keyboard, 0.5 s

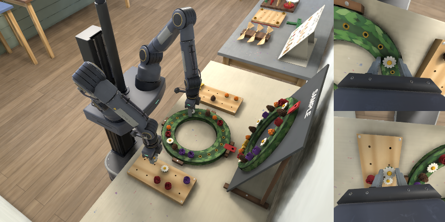R -115 1019 651, 0 100 0, 39 -1 92, 34. L 89 1065 991, 0 100 0, 39 0 92, 49. Base. Camera 1105, -4 73 68, 100 5 0

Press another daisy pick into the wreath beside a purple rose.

R> d74 r25 w14 x11 L> d1 r40 w3
